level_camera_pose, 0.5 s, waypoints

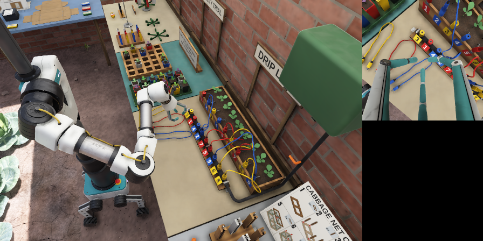R -23 985 817, 30 91 28, 58 6 -81, 33, tips 0 -23 199, 20 12 200, -20 12 200. Base. Camera 1156, -1 79 62, 100 1 0
R494746454530591528558506419033t500500500i500500500m500500500 B500500500

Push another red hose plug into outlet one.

R457770461480598492540501408033t500499500
